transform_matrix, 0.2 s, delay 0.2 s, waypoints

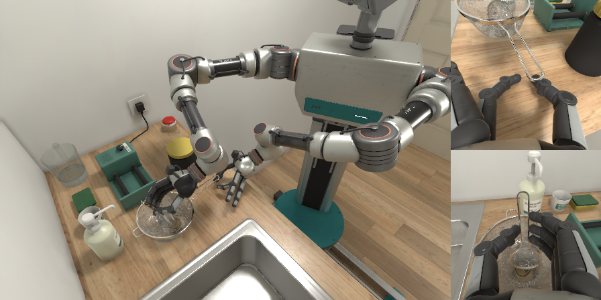R 709 -422 124, 77 -50 -40, -52 -85 7, 12, tips 0 -18 145, 23 13 146, 0 12 146, -23 11 146. L 486 -326 41, 64 -61 -47, -69 -72 0, 15, tips 0 17 145, 23 -102 129, 0 -15 147, -23 -103 129. Base. Camera 996 -1 769, -63 -36 -68, -45 89 -5
right matrix: 0.377 -0.518 0.768 0.709 -0.150 -0.852 -0.501 -0.422 0.914 0.074 -0.399 0.124; gripper: 0.012; thumb: 0.000 -0.018 0.145; index: 0.023 0.013 0.146; middle: 0.000 0.012 0.146; ring: -0.023 0.011 0.146
left matrix: 0.335 -0.693 0.638 0.486 -0.324 -0.721 -0.613 -0.326 0.885 -0.001 -0.466 0.041; gripper: 0.015; thumb: 0.000 0.017 0.145; index: 0.023 -0.102 0.129; middle: 0.000 -0.015 0.147; ring: -0.023 -0.103 0.129
base: 0.000 0.000 0.000

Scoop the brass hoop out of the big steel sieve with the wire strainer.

right matrix: 0.383 -0.520 0.763 0.724 -0.153 -0.850 -0.503 -0.425 0.911 0.076 -0.406 0.132; gripper: 0.000; thumb: 0.000 0.004 0.135; index: 0.023 0.001 0.142; middle: 0.000 0.000 0.140; ring: -0.023 -0.003 0.140
left matrix: 0.336 -0.693 0.638 0.486 -0.324 -0.721 -0.613 -0.326 0.885 -0.001 -0.466 0.041; gripper: 0.013; index: 0.023 -0.103 0.129; middle: 0.000 -0.016 0.147
base: 0.000 0.001 0.000
